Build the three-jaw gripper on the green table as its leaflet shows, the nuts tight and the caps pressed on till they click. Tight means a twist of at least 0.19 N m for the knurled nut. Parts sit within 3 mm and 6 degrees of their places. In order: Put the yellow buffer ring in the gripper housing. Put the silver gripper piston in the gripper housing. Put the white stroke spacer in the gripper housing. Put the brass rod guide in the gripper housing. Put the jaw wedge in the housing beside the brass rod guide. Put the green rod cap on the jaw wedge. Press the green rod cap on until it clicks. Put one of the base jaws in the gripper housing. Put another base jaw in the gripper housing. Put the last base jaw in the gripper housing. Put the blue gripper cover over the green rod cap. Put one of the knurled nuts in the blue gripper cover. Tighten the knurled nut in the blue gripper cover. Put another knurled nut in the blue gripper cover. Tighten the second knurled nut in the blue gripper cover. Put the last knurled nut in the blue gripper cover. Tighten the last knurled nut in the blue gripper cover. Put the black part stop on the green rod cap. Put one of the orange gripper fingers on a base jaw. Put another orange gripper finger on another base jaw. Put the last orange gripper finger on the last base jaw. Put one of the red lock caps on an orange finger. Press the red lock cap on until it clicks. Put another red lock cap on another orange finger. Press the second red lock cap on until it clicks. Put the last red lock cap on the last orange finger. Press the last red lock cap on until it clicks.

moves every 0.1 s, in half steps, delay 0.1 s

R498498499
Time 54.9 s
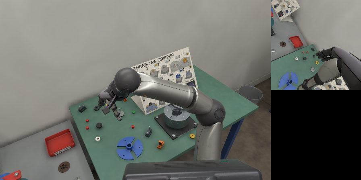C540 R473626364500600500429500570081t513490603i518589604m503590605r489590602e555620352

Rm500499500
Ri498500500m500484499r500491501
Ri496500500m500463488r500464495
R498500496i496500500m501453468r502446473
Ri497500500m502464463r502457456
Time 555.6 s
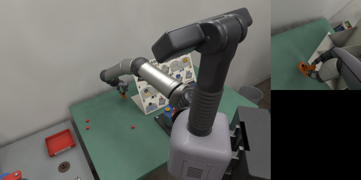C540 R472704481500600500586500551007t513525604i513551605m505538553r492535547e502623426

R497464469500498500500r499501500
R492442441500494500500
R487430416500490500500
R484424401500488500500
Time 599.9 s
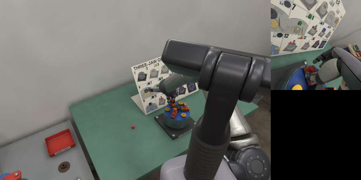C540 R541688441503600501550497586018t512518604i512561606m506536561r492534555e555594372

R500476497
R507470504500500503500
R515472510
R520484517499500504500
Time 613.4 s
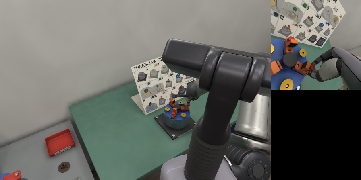C540 R562685430500600500526500597004t513526605i513549605m506537555r492535548e590588366

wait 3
R497498497
R494500495
R494504495
R494504495
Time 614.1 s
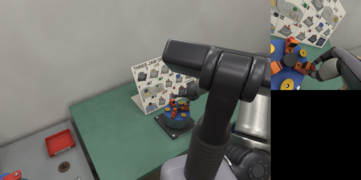C540 R562685430500600500526500597004t513526605i513549605m506537555r492535548e589588366

R495506496
R497504497
R498506499
R498506499
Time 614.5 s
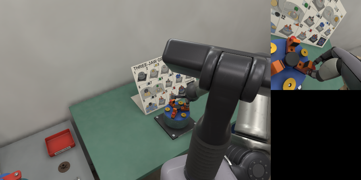C540 R561686429500600500526500597004t513526605i513549605m506537555r492535548e589588366

R498506499
R498508499
Rt501507498i501493498r500500501
hold
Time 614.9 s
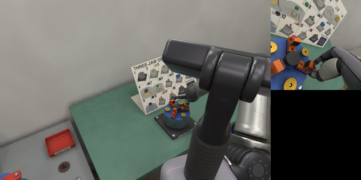C540 R561688429500600500526500597004t513526605i513549605m506537555r492535548e589589367

Ri501494498
hold
hold
Rt500503499i500497499
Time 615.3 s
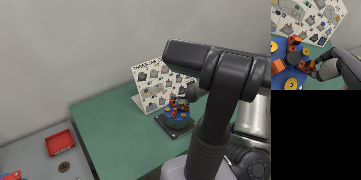C540 R561688429500600500526500597004t513527604i514549605m506537555r492535549e589589367

Rt500499500i500499500
Rt500498500i500501500
Rt500497500i500503500
Rt501497500i500504500
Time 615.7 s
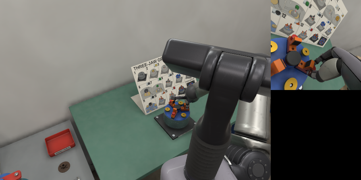C540 R561688429500600500526500597007t512525604i513551606m506537555r492535549e589589367

Rt500493500i499509500m500500502r500500501
Rt500495500m500499504r500499504
Rr500499504
Rm499500504r500499504
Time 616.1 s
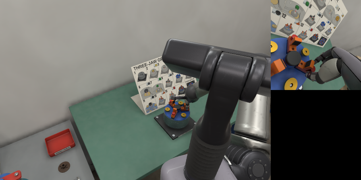C540 R561688429500600500526500597016t512519604i513559605m506537558r492534552e589589367

Rm499500503
R498494499r500500502
R498482499m500500502
R500474503
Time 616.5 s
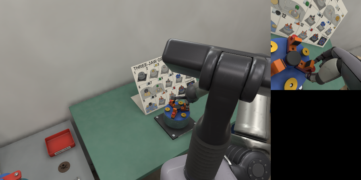C540 R561688429500600500526500597017t512519604i512560605m505536561r492534555e589589367

R507470511
R511478517
R515490523
R512500520
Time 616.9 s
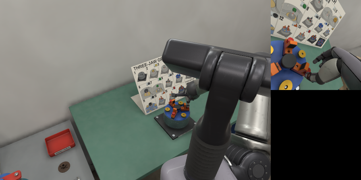C540 R563684431500600500526500597017t512519604i512560605m505536562r492534555e590587365

R507506511
R502508504
R500510500
R498512499
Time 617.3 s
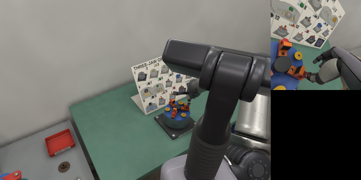C540 R564685434500600500526500597017t512519604i512560605m505536562r492534555e590589367

R498514499
R498516499
R498520499
R500520500
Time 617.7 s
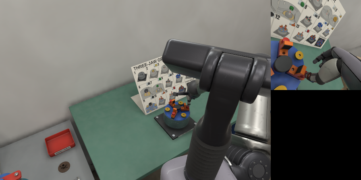C540 R564686433500600500526500597017t512519604i512560605m505536562r492534555e589589367

R500520500t501500501
hold
Rt502499501
hold
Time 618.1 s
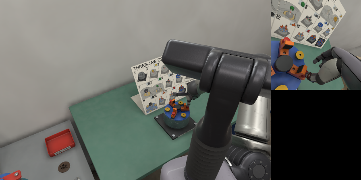C540 R564686433499600500526501597016t512520604i512560605m505536562r492534555e589589367

Rt502498501
R500518503
R500508503
R500496503t502497501
R499480502e510490488
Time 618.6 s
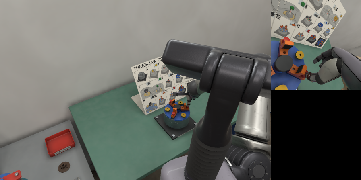C540 R564686433499600499526501597017t513519605i512560605m505536562r492534555e589589367

R500464500e510484482
R498452499t501500500
R498454496t499501500
R497468497
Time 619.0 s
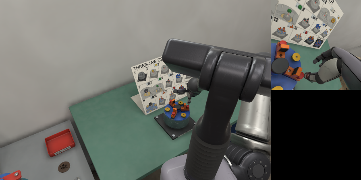C540 R564680434500600500526500597019t514517605i512560605m505536562r492534555e591586364

hold
hold
hold
hold
R494482492
